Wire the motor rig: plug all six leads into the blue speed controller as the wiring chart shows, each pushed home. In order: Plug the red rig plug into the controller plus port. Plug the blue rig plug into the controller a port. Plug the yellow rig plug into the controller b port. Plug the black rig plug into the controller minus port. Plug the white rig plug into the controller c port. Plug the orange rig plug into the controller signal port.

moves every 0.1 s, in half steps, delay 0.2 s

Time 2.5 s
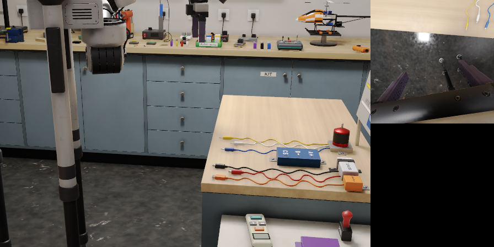C518 R509568698500600500517500401110e424537706

hold
R501504487500502500500
R506508468500504500500
R509514447500506500500
R515518434500508500500e518494500
R516524419500508500500
R518526408500508500500
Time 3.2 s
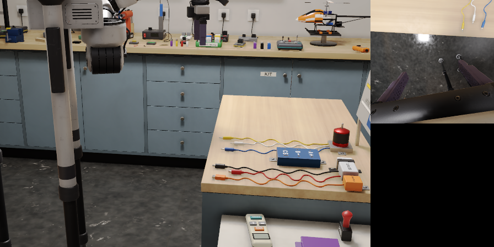C518 R511570689500600500513500401110e427536707

R520528398500508500500e545492501
R520530392500508500500e554486497
R523532385498508500500e564482493
R524534381498510500500e576482490
R523534377498510500500e599506494
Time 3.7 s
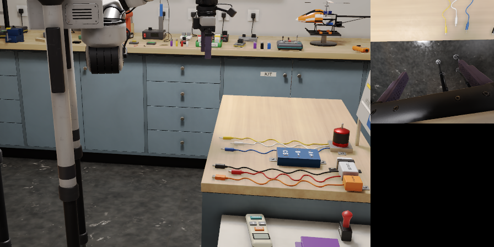C518 R516577663500600500506500400110e439533706

R524536372500508498500e612516489
R524536372500508498500e621520481
R525536374500508500500e626522469
R524534379498510500500
R523534383498510500500
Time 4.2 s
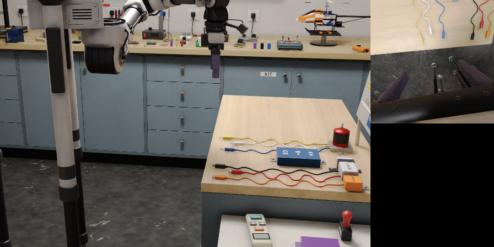C518 R522585634500600501499501400110e461534703

R522528389500508498500
R521528394500508498500e604524439
R519526404498508498500e594534440
R517524415498510500500e576522441
R514520430500508500500
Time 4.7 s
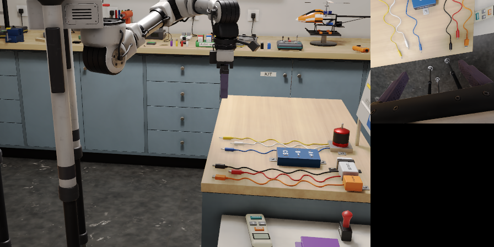C518 R528594603500600500490500400110e495540687

R510516441500506498500
R508510461500504498500
R505504483
hold
R500500500
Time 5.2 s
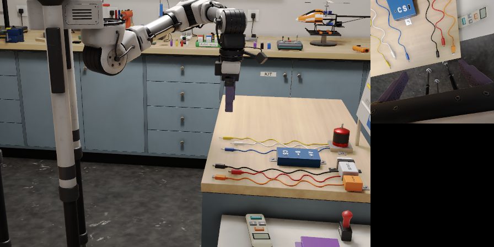C518 R530598591500600501486501401110e504540677

hold
R502504498499500504460
R506520491501500514460
R514542481504500528460
R520564469506500540500
R525576462508500547460e562558426
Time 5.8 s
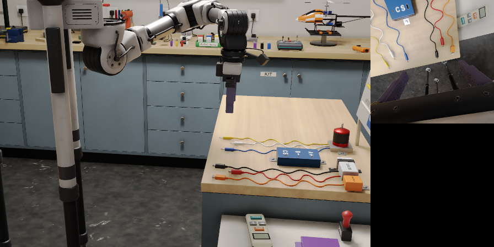C518 R531599590496600500486500401110e506542676

R526586460509500551460e563570411
R526592460509500551460e556578407
R523594464506502550460
R520586469506500548469
R514572479507500542500e524568419
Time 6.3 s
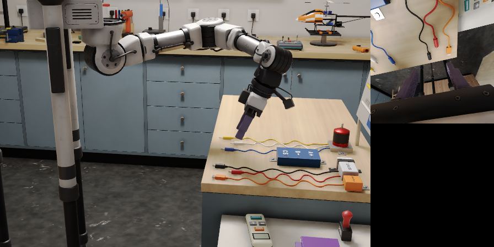C518 R537618581457590507485500401054e521558657

R509556486507500533500e515532427
R505530495504500518500
R502510498
hold
hold
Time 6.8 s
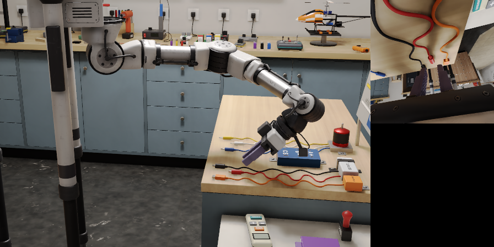C518 R540634576430570511485500401023e526571638

hold
R500500500
R498504500
R486516503500502500500
R474528503
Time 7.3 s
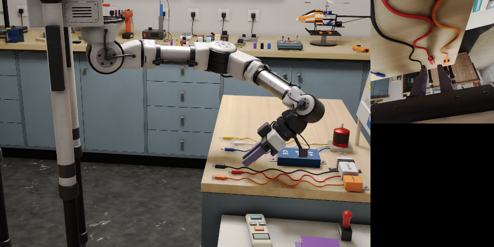C518 R540635576430571511485500401023e526572638

R472532504
R478528503
R488526502
R496522501
R500514500
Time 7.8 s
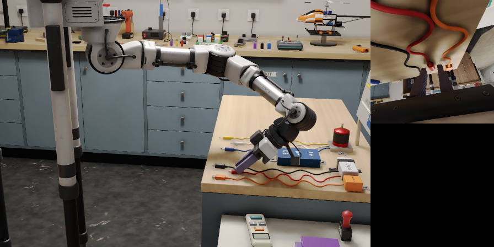C518 R535642577430571511484500401023e526576641

hold
hold
R500506500
R500504500500500498477
hold
hold
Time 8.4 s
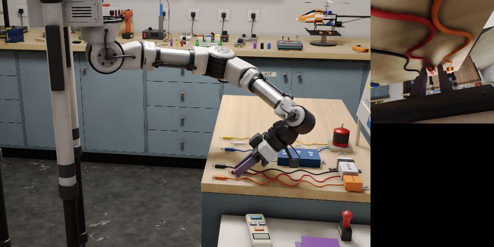C518 R535643577430570511484500401023e526576641

hold
hold
hold
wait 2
R505486503499500484500
R511468506497500468500e494442540
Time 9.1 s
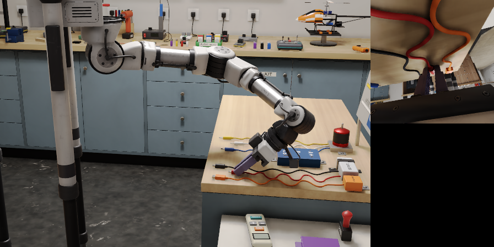C518 R535643577430571511484499401012e526576641

R525448511494500452500
R538442517490500445500
R560442522490498441500
R575448527490498441500e473428555
R588454531490500441500e470436551
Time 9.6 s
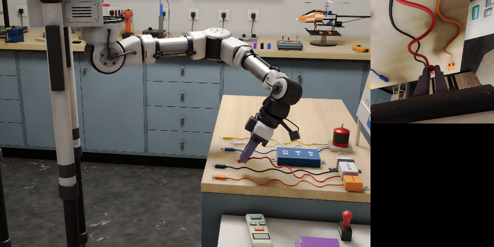C518 R541633579459591507484501401012e523563651

R596462531491500438500e469446547
R603470534491500438500e469464547
R607480533491500438500e472476543
R607490531489498439500e476492540
R603500525489498439500e481504535
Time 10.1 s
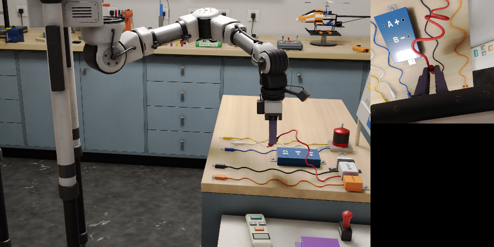C518 R567623588515599499485501401012e514548666

R594512521491500438500e486518530
R585520515492500440500e491530524
R565528507491500447500
R547528502493500457500
R526520499497500474500
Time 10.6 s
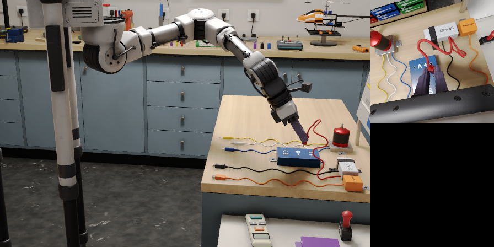C518 R588625593558581492486500401012e511550672

hold
R502502500500500498500
R498502500
hold
R498508500
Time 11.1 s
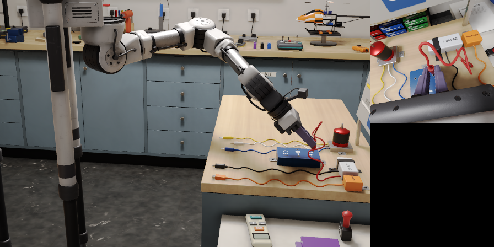C518 R593628593570571490486500401012e511558674

R498520502
R499528504e502514500
R501524504e500510502
R500516500e503508495
R500516500e503510495
